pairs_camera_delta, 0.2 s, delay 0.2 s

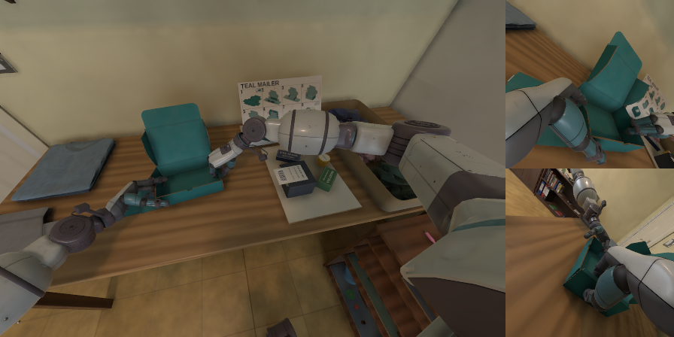R -138 23 701, -23 57 79, -92 15 -37, 0, tips 22 48 151, 26 71 153, 9 56 79. L -339 83 639, 89 -6 45, 39 61 -69, 75, tips 21 7 153, 21 -123 155, 8 -54 93. Base. Camera 591, 0 -66 -76

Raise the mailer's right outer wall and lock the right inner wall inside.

R: position x=+1 y=+14 z=+17 rotation rx=+0.1 ry=+0.9 rz=-0.5 thumb thumb_x=+2 thumb_y=+22 thumb_z=-8 index index_x=+3 index_y=-22 index_z=-10 middle middle_x=+0 middle_y=+0 middle_z=+0 | L: position x=+0 y=+0 z=+2 rotation rx=-0.1 ry=+0.0 rz=+0.0 grip=+1 thumb thumb_x=+0 thumb_y=+0 thumb_z=+0 index index_x=+0 index_y=+0 index_z=+0 middle middle_x=+0 middle_y=+0 middle_z=+0 | base forward=+0 left=+0 turn_left=+0.0
